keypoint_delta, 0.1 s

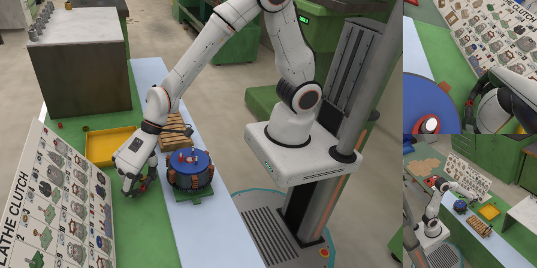R -162 665 607, 0 100 1, -61 1 -79, 1, tips 24 49 154, 26 81 156, 9 62 91, -14 58 81, -31 59 73. Base. Camera 1498, 2 59 81, 100 -4 0

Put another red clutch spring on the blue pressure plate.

R500490500498500496504500503t500505498i501495498m500502499r499502499l500501499 B500500500
